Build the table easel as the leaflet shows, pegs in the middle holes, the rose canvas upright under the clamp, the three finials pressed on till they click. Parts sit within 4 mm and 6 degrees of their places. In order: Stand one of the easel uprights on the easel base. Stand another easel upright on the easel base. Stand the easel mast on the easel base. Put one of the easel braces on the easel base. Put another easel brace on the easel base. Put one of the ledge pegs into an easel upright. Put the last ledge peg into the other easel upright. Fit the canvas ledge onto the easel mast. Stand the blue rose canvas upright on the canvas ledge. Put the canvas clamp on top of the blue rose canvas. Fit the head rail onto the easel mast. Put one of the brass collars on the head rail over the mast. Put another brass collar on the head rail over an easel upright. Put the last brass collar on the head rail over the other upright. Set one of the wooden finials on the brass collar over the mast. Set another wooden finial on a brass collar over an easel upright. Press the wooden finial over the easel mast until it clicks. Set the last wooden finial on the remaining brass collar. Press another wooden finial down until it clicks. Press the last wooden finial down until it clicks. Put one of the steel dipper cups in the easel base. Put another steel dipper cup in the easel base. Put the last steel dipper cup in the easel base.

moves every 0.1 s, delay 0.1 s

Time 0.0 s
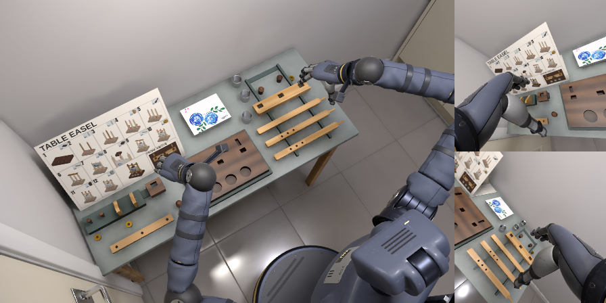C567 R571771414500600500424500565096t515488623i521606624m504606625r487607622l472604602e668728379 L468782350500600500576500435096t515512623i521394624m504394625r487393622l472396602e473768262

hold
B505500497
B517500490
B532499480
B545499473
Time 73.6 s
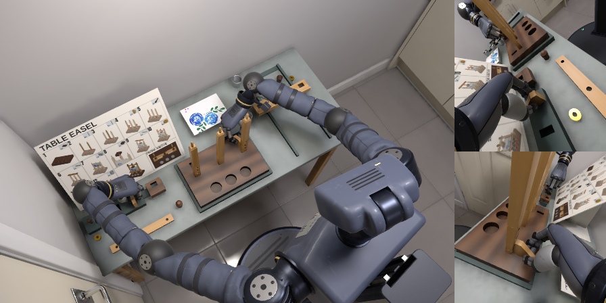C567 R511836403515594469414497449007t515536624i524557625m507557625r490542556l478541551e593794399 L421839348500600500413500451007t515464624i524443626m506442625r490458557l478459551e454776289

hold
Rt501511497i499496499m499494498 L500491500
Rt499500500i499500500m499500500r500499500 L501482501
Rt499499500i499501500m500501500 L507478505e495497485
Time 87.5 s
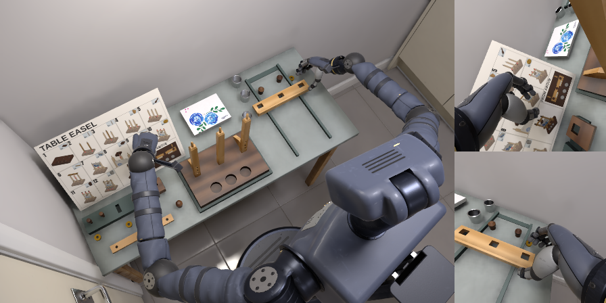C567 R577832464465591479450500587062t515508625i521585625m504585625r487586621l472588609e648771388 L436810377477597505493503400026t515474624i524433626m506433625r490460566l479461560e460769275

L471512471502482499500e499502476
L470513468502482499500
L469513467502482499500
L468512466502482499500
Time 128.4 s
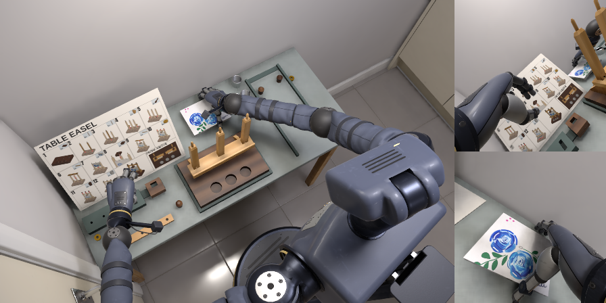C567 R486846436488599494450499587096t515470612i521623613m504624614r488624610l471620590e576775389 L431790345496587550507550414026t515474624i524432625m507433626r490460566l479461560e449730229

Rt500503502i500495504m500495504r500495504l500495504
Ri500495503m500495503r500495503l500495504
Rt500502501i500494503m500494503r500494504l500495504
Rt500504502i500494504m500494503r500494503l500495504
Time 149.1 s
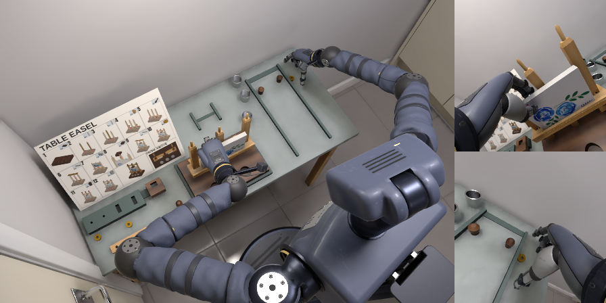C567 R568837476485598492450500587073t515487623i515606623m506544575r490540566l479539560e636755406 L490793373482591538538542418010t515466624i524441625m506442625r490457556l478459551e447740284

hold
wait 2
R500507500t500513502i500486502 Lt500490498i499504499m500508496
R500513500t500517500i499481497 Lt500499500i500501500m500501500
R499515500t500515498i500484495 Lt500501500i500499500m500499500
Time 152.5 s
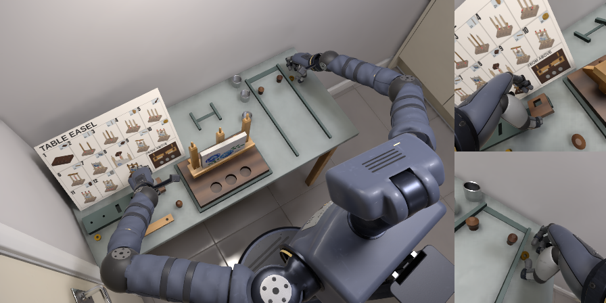C567 R568843476485598492450500587019t516523606i517571607m506544574r490540566l479539559e633758406 L438831359512599507550500413064t515493624i524414626m507414625r490460566l479461559e443729275

hold
L501507500
L501514500
L501517500
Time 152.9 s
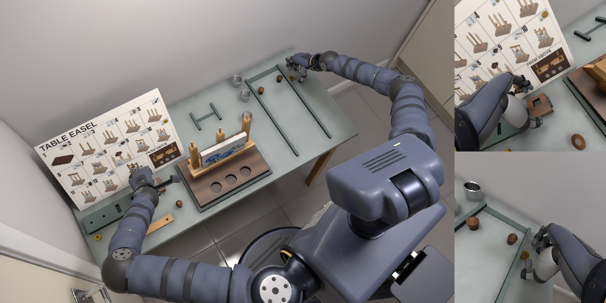C567 R568843476485598492450500587019t516523606i517571607m506544574r490540566l479539559e633758406 L439833359511599507550500413064t515493624i524414626m507414625r490460566l479461559e444730275

L500517500
L500516499
L501513500
L501507500
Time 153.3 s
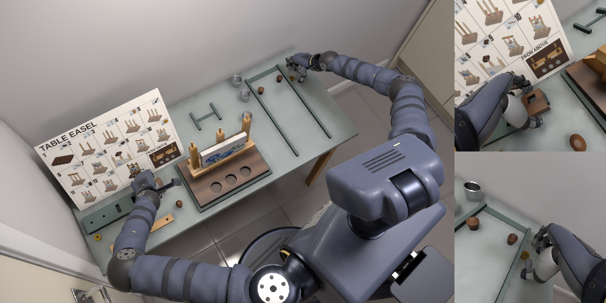C567 R568843476485598492450500587019t516523606i517571607m506544574r490540566l479539559e633758406 L439840359512599507550500413064t515493624i524414626m507414625r490460566l479461559e445737276

hold
L499500499500500499500
Lt500495500i500503500m500504500
Lt500494500i500504500m500505500
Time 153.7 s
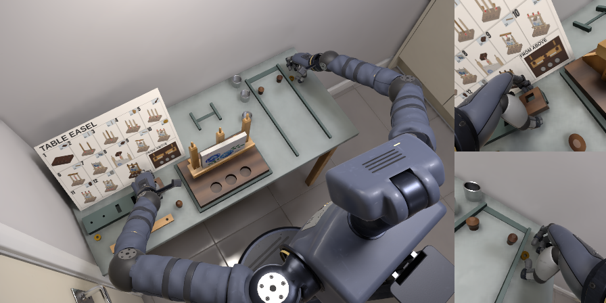C567 R568843476485598492450500587019t516523606i517571607m506544574r490540566l479539559e633758406 L439841359512599507550500413063t515493624i524414626m507414625r490460566l479461559e445738277

Lt500494500i500504500m500505500
Lt500495500i500505500m500505500
Lt500496500i500505500m500505500
Lt500496500i500505500m500505500
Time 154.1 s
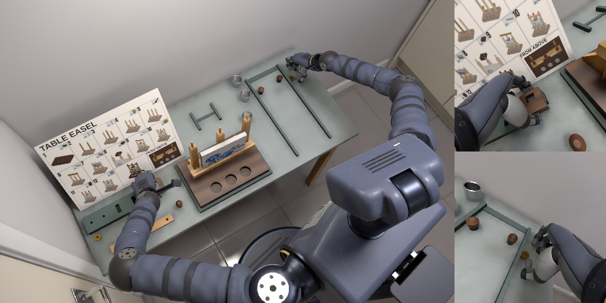C567 R568843476485598492450500587019t516523606i517571607m506544574r490540566l479539559e633758406 L439841359512599507550500413050t515486624i523420626m506420626r490460566l479461559e445738277

Lt500501500i500505500m500501500
Lt500496500i500502500m500502500
Lt501487498i500505499m500506498r500499498l500500498
Lt502478496i499508498m500510497r500500497
Lt502478496i499510498m499510497r500500497l501500497
Lt501477496i499511498m499512497r500500497
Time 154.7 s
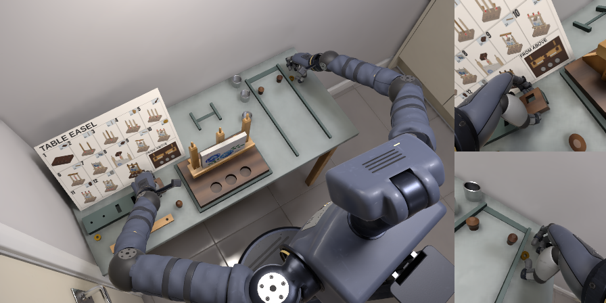C567 R568843476485598492450500587019t516523606i517571607m506544574r490540566l479539559e633758406 L439841359512599507550500413046t515484624i524423625m507423625r490460564l479461558e445738277

Lt501478496r500500497l501499498
Lr500500497l500500498
Lr500500497l500500498
L500498500
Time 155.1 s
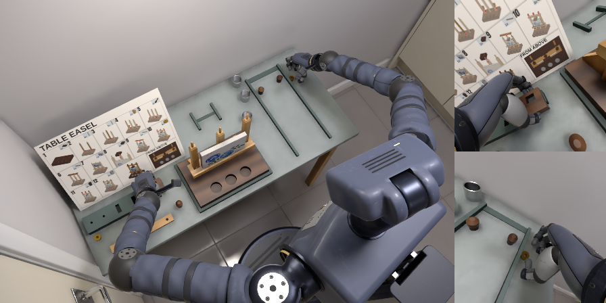C567 R568843476485598492450500587019t516523606i517571607m506544574r490540566l479539559e633758406 L439841359512599507550500413046t515484624i523423625m506423625r490460560l479460555e445738277

L500490500r500499497l500499498
L501480500
L504471499501500500500
L508465496501499500500r500499499l500499498
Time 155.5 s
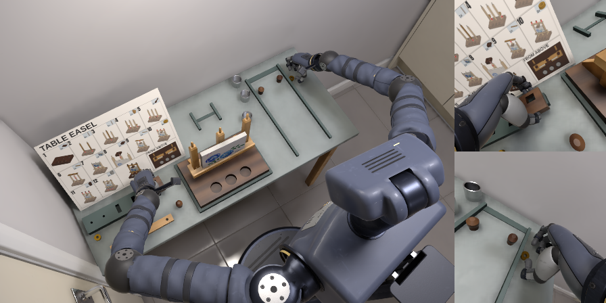C567 R568843476485598492450500587019t516523606i517571607m506544574r490540566l479539559e633758406 L439835359512599507550500413046t515484624i523423625m506423625r490459557l479460553e444735276

L512458494501499500500
L515453494502499500500e496478476
L516451495502499499500r499499499e497477475
Re501502500 L516451496502499499500e499475480
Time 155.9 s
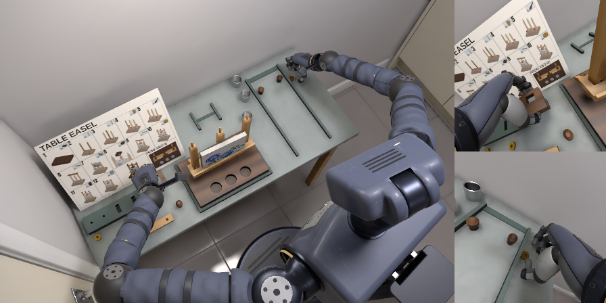C567 R568843476485598492450500587019t516523606i517571607m506544574r490540566l479539559e633757406 L444816357512599510552503414046t515484624i523423625m506423625r490458557l478459551e442725266

L517451498502499499500
L517451500
L518451503501500498500
L519452505e503473497
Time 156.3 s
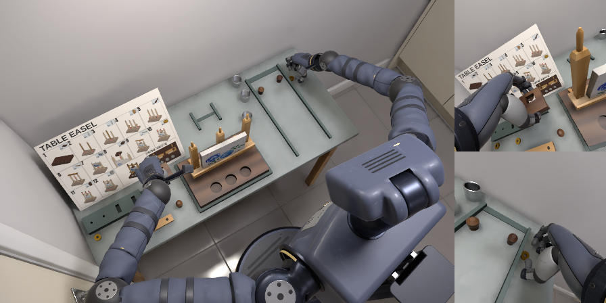C567 R568843476485598492450500587019t516523606i517571607m506544574r490540566l479539559e633758406 L452794356513598513553505415046t515484624i523423625m506423625r490458556l478459551e442714258

L521453507
L523455510500500499500
L526458514
L529461518e505475520
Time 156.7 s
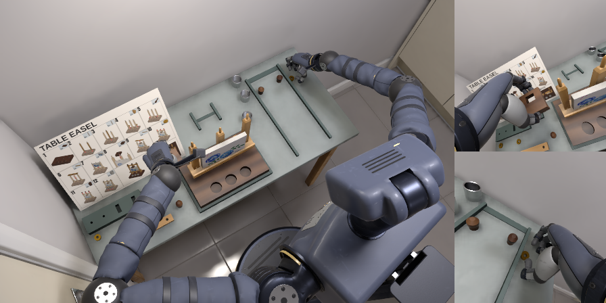C567 R568843476485598492450500587019t516523606i517571607m506544574r490540566l479539559e633758406 L462774360514598514553505415046t515484624i523423625m506423625r490458556l478459551e443704258

L533466522499501500500e507474529
L536473524498502500500e510476536
L540482526497502501500
L542490527497502501500
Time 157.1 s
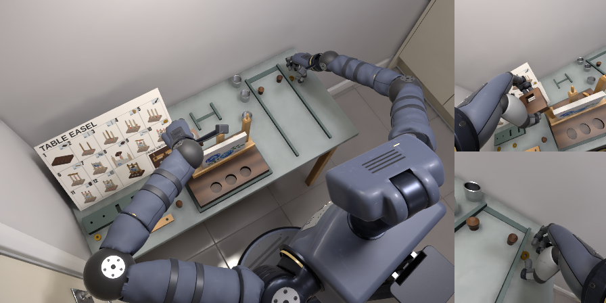C567 R568843476485598492450500587019t516523606i517571607m506544574r490540566l479539559e633758406 L477760369514598512551503414046t515484624i523423625m506423625r490458556l478459551e446693270

L541500524498502501500
L537507520498501501500e516495542
L528511514
L517512508499500501500
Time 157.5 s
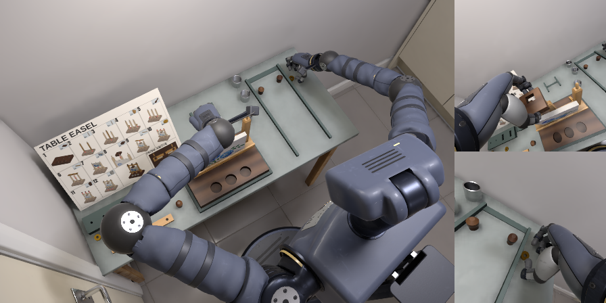C567 R568843476485598492450500587019t516523606i517571607m506544574r490540566l479539559e633758406 L494761379513599508549500413046t515484624i523423625m506423625r490458556l478459551e453689290

L507508503
Lt500478495r500499500
hold
hold
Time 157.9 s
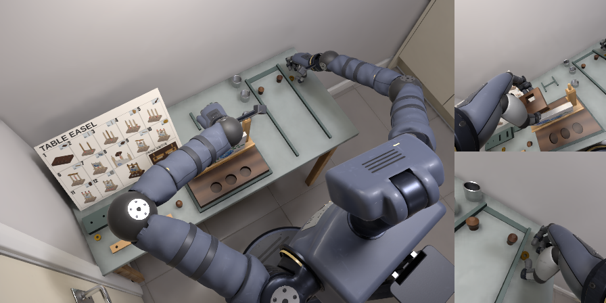C567 R568843476485598492450500587019t516523606i517571607m506544574r490540566l479539559e633758406 L497764381512599507550500413046t515484624i523423625m506423625r490457556l478459551e455690296

L501508499500501500500
L501516499499501500500
L500520499
L500520499
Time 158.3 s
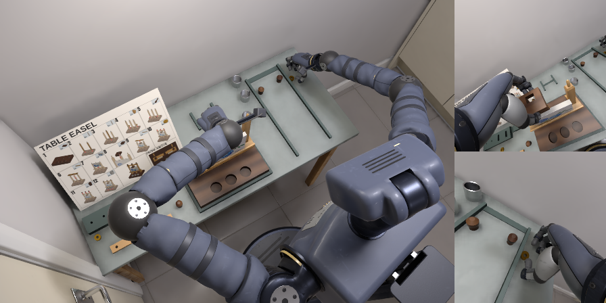C567 R568843476485598492450500587019t516523606i517571607m506544574r490540566l479539559e633758406 L497767380512599506549500413045t514484624i523423625m506423625r490457556l478459551e455692296

L501518499e499508505
L501514500
L500512500
L500512499
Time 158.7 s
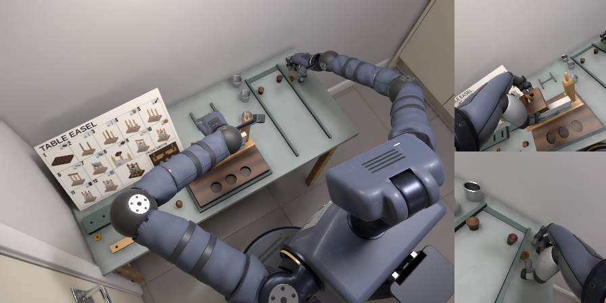C567 R568843476485598492450500587019t516523606i517571607m506544574r490540566l479539559e633758406 L497776380512599506549499413045t514484624i523423625m506423625r490457556l478459551e454696299

L500514499
L500515499
L500514499
L500512500
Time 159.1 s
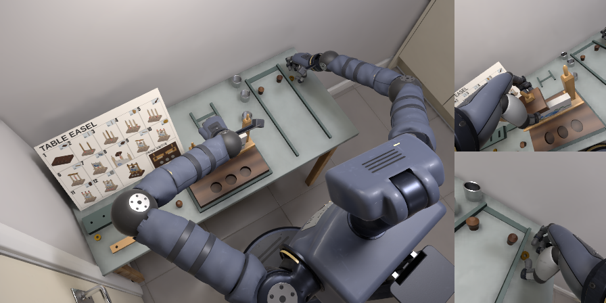C567 R568843476485598492450500587019t516523606i517571607m506544574r490540566l479539559e633758406 L497782380512599506549499413045t514484624i523423625m506423625r490457556l478459551e454701300

L500511500
L500509500e501503503
L500505500
hold
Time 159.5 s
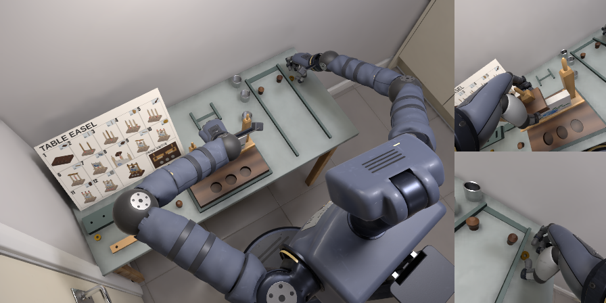C567 R568843476485598492450500587019t516523606i517571607m506544574r490540566l479539559e633758406 L497786380512599506549499413045t514484624i523423625m506423625r490457556l478459551e453704301

Lt502478496
hold
Lt502483497i499508499m500509498
Lt500494500i500503500m500503500
Lt500501500i500499500m500499500
Lt500502500i500498500m500498500
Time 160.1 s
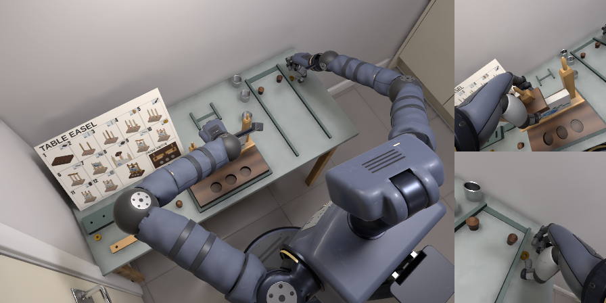C567 R568843476485598492450500587019t516523606i517571607m506544574r490540566l479539559e633758406 L497787380512599506549499413046t515484624i523423625m506423625r490457556l478459551e454704302

Lt500503500i500497500m500497500
Lt500504500i500496500m500496500
Lt500506500i500494500m500494500r500502503l500500503
Lt500504500r500503504l500501503
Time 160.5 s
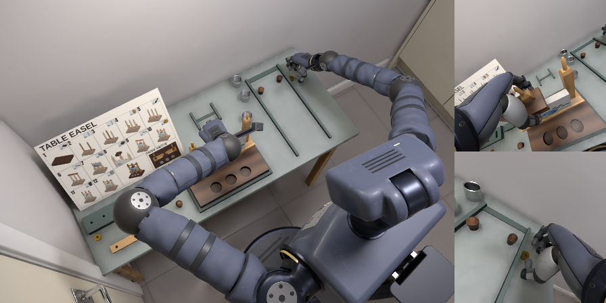C567 R568843476485598492450500587019t516523606i517571607m506544574r490540566l479539559e633758406 L497787380512599506549499413055t514489624i524419625m506419626r490457556l478459551e454704302

Lr500502507l501502506
Ll500501503
Lr500500504
Ll500500502
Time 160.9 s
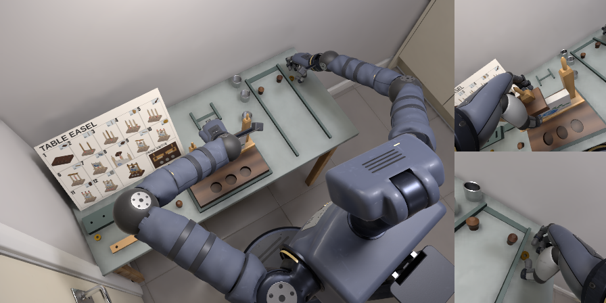C567 R568843476485598492450500587019t516523606i517571607m506544574r490540566l479539559e633758406 L497787380512599506549499413062t514492624i523415625m506415625r490460563l478460556e454704302

Lr500500502
Lr500500502
Ll501500501
L500498500l501500501
L500490500
L499481500t501495500i500504500m500504500l500500501
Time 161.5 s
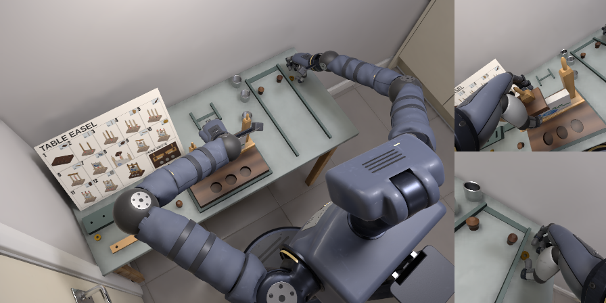C567 R568843476485598492450500587019t516523606i517571607m506544574r490540566l479539559e633758406 L497786380512599506549499413062t514492624i523415625m506415625r490460566l479460559e454704302

L498475499t501494500i500507500m500507500
L495473498501501500500t501494500i500503500m500503499r500500499
L481476492502503501500t500498500i500503500m500503500r501500500e493484475
L467482486504504502500t500496500i500505500m500505500r501500500e488489463
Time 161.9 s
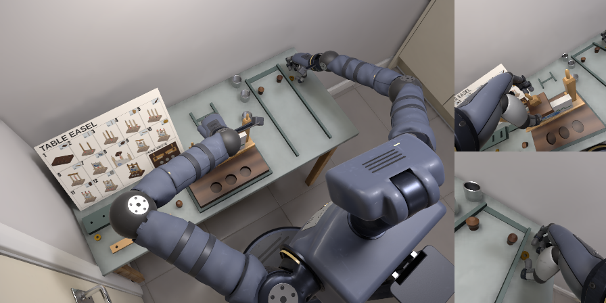C567 R568843476485598492450500587019t516523606i517571607m506544574r490540566l479539559e633758406 L496776380512599507548500413051t515487624i523420625m506420625r490460566l478460559e453698298

L458493481504504503500t500496500i500505500m500505500r500500501e484499456
L455503478504504503500t500496500i500504500m500504500r499500500e485508455
L456512476503504503500t500497500e487511456
L459519476502503503500t500489498i500506499m500506498r500500497l500500498
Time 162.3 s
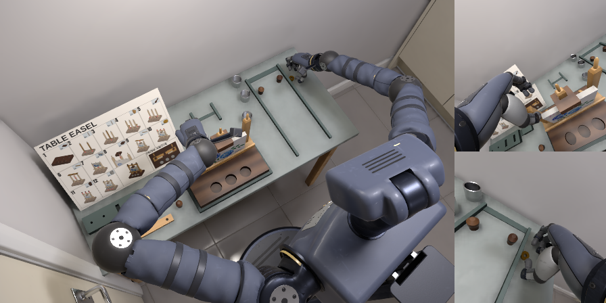C567 R568843476485598492450500587019t516523606i517571607m506544574r490540566l479539559e633758406 L479773372508599512543507410043t515483624i523425625m506425625r490460566l479460559e447697280

L463524475501502503500t500498500i500501500m500501500r500500499l500501500e491523463
L465527474500501503500t500501500i500499500m500499500r500500501e493527465
L467530474499500503500m500497501e495525468
L470532473499500503500r500500501e498527472
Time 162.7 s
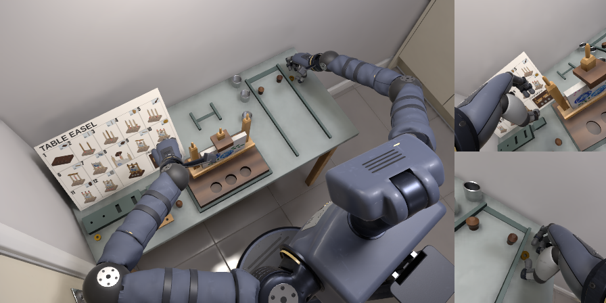C567 R568843476485598492450500587019t516523606i517571607m506544574r490540566l479539559e633758406 L462783361504599513539511409036t515478624i523427625m506427625r490460565l478461559e443706263

L474534473498499503500e499524473
L476535472497498502500
R500500500 L477536472497498501500
L479537471497498501500
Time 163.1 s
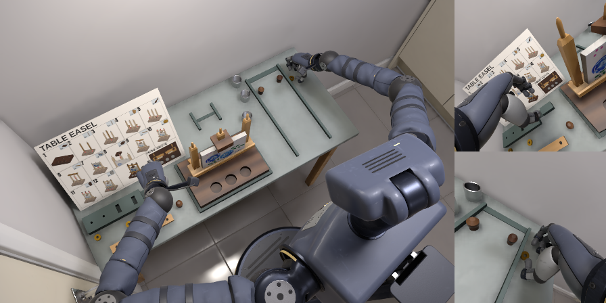C567 R568843476485598492450500587019t516523606i517571607m506544574r490540566l479539559e633758406 L449797349501599510540509409040t515480624i524426625m506426625r490460566l478461559e442716251

L481538471497497501500
L482538471497497501500
L483538471497497500500
L485538471497496500500e502512494
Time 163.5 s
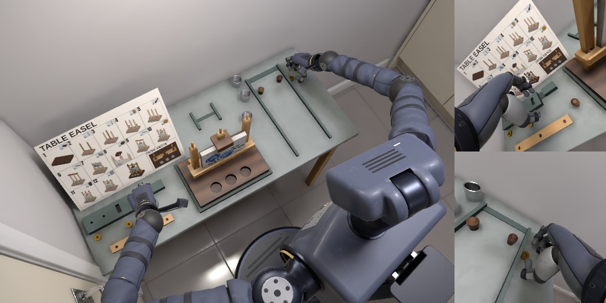C567 R568843476485598492450500587019t516523606i517571607m506544574r490540566l479539559e633758406 L440814336499600506543506410040t515480624i524426625m506426625r490460566l478461559e444723245

L487537474497496500500e502513496
L489534478497497499500
L493528484
L496520491499499500500
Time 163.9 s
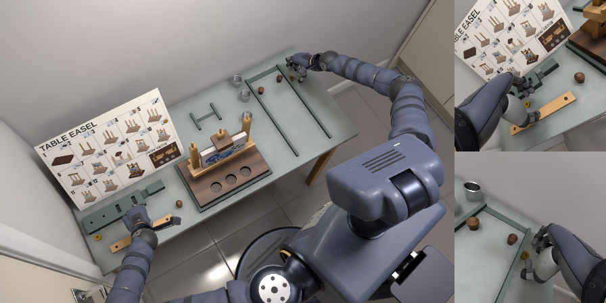C567 R568843476485598492450500587019t516523606i517571607m506544574r490540566l479539559e633758406 L435829326499600501547502412040t515480624i524426625m506426625r490460566l478461559e445730242

L498511496
hold
hold
hold
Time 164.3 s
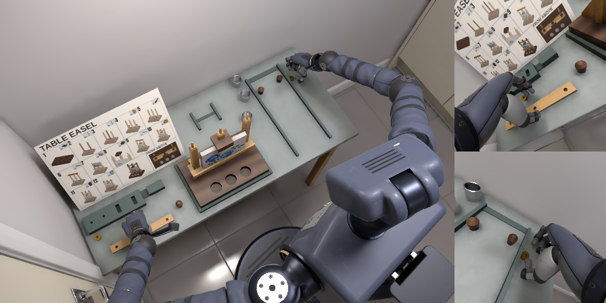C567 R568843476485598492450500587019t516523606i517571607m506544574r490540566l479539559e633758406 L433837322500600500549500413040t515480624i524426625m506426625r490460566l478461559e445733243

L501507500
L501514500
L500517500500499500500
L500517500
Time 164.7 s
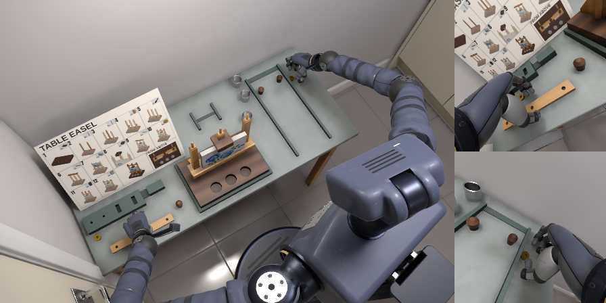C567 R568843476485598492450500587019t516523606i517571607m506544574r490540566l479539559e633758406 L434841322500600500549500413040t515480624i524426625m506426625r490460566l478461559e445735243

L501516500
L501513500
L500507500
hold
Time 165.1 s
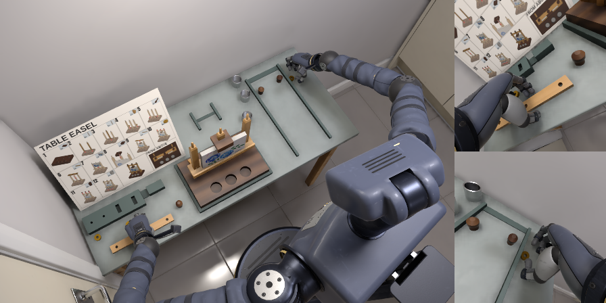C567 R568843476485598492450500587019t516523606i517571607m506544574r490540566l479539559e633758406 L434847322500600500549500413040t515480624i524426625m506426625r490460566l478461559e446741245

hold
Lt500496500i500503500m500504500
Lt500495500i500504500m500505500
Li500504500
Lt500496500i500504500m500505500
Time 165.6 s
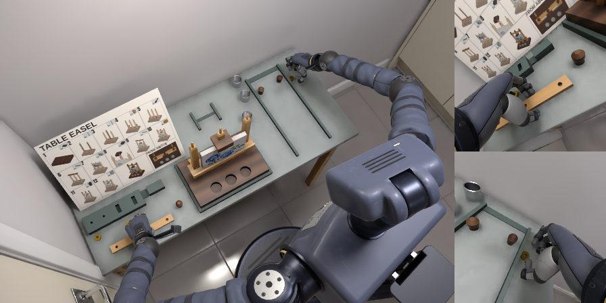C567 R568843476485598492450500587019t516523606i517571607m506544574r490540566l479539559e633758406 L434847322500600500549500413033t515477624i523429625m506430625r490460566l478461559e446741245

Li500504500m500505500
Lt500497500i500504500m500505500
Lt500497500i500504500m500505500
Lt500496500i500504500m500502500
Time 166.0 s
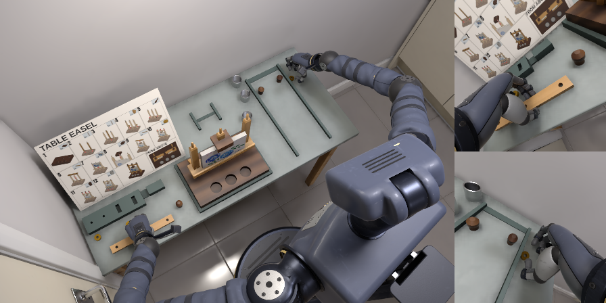C567 R568843476485598492450500587019t516523606i517571607m506544574r490540566l479539559e633758406 L434847322500600500549500413025t515474624i523434625m506435625r490460566l478461559e446741245

Lt500501500i500504500m500499500
Lt500499500i500499500m500501500
Lt500491498i500503499m500506498r500500499l501499499
Lt501482495i499506498m500509497r500500497l501499497
Lt502478493i499510497m500511496
Lr500500497l501500497
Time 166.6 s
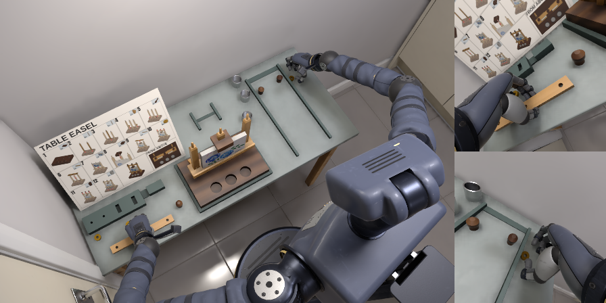C567 R568843476485598492450500587019t516523606i517571607m506544574r490540566l479539559e633758406 L434847322500600500549500413022t515473624i524436625m506436625r490460566l479461559e446741245

Li498510497r500500497
Li498510497l500500498
Lm499511495r500500497l500500498
L500499500
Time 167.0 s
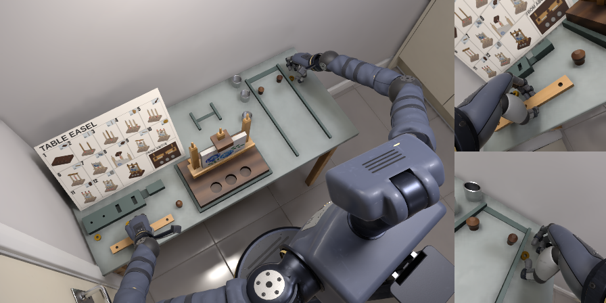C567 R568843476485598492450500587019t516523606i517571607m506544574r490540566l479539559e633758406 L434847322500600500549500413021t516472624i523436625m507436625r490460561l479461555e446741245

L500491500r500499497l500499498
L502480502
L509472507499500501500e495479501
L516468512498501501500m499511496r500499498l500499498e495479503
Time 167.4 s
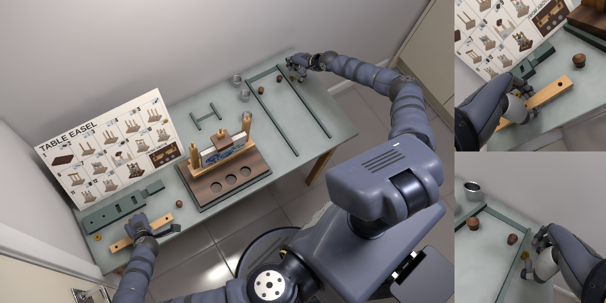C567 R568843476485598492450500587019t516523606i517571607m506544574r490540566l479539559e633758406 L434843323500600500549500413021t516472624i523436625m507436625r490459558l479460553e446738244

L523464516497502502500e495479506
L528461517496503502500e496481506
L530460518497503502500r499499499e497484508
L530461517498502502500e497485512
